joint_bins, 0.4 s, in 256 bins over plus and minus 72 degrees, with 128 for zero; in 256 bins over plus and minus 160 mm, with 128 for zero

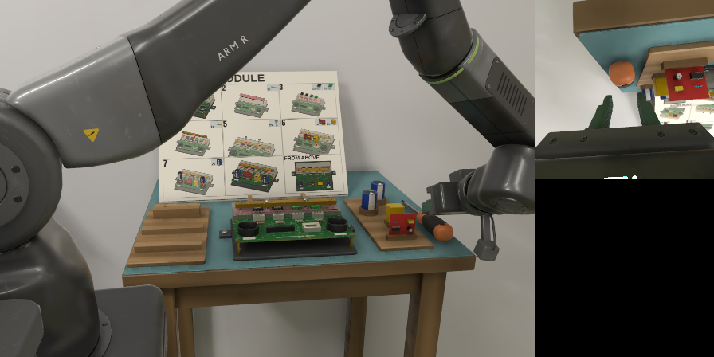R joints 77 67 58 73 60 64, 366 -614 55, 86 -7 -50, 9 100 1, 38. Torso joints 455. Base. Camera -345 -162 360, 94 -18 -30, -19 -98 0

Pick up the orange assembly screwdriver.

128 133 126 130 127 124 87 128 128 128 128
